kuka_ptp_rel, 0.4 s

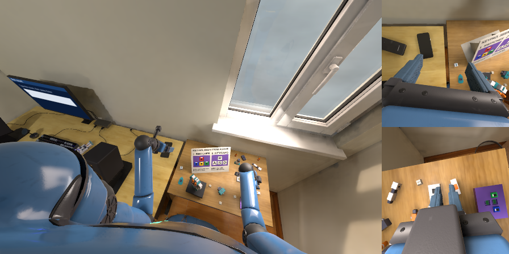R joints -2 7 73 -35 -83 97, 468 -327 824, 0 -57 -82, -100 -1 0, 18. L joints 20 -5 128 16 -95 153, 467 291 1039, 51 -11 -85, -21 -98 -1, 94. Torso joints 788. Base. Camera 106 21 1711, 63 18 -76, 28 -96 0

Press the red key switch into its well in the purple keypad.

R: PTP_REL {A1 -1.22, A2 7.00, A3 -11.43, A4 0.79, A5 2.92, A6 3.95}
L: PTP_REL {A1 -0.12, A2 0.05, A3 -0.05, A4 -0.08, A5 0.01, A6 0.08}
